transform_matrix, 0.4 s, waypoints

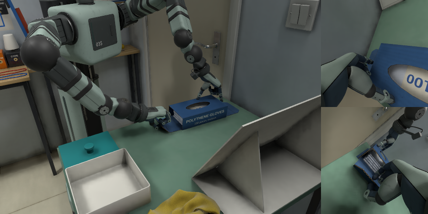R 468 -84 9, 21 34 -92, 48 78 40, 6, tips 15 25 91, 15 50 92, 5 36 62, -8 34 56. L 567 118 55, -11 -6 -99, -83 -54 13, 60, tips 13 10 103, 13 -89 104, 5 -37 63, -8 -33 56. Base. Camera 895 -732 516, -49 72 -48, 84 55 -4
right matrix: -0.854 0.476 0.208 0.468 0.520 0.783 0.342 -0.084 0.001 0.400 -0.916 0.009; gripper: 0.006; thumb: 0.015 0.025 0.091; index: 0.015 0.050 0.092; middle: 0.005 0.036 0.062; ring: -0.008 0.034 0.056
left matrix: 0.542 -0.833 -0.113 0.567 -0.840 -0.539 -0.060 0.118 -0.011 0.127 -0.992 0.055; gripper: 0.060; thumb: 0.013 0.010 0.103; index: 0.013 -0.089 0.104; middle: 0.005 -0.037 0.063; ring: -0.008 -0.033 0.056
base: 0.000 0.000 0.000

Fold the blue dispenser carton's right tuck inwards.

right matrix: -0.853 0.480 0.205 0.467 0.522 0.778 0.349 -0.087 0.008 0.404 -0.915 0.010; gripper: 0.005; thumb: 0.015 0.023 0.090; index: 0.016 0.044 0.092; middle: 0.005 0.037 0.062
left matrix: 0.544 -0.832 -0.106 0.567 -0.839 -0.541 -0.054 0.118 -0.012 0.118 -0.993 0.052; gripper: 0.056; thumb: 0.017 0.006 0.103
